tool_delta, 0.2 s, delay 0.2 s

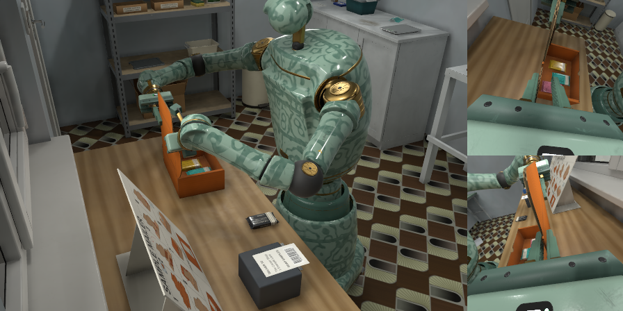R -237 641 1310, 34 29 -90, -93 -1 -36, 8. L -162 637 1129, -32 60 73, 92 1 39, 26. Base. Camera 827, 0 51 86, 100 1 0

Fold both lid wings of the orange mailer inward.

R500500500500500500493 L457496441501500499499 B500500500
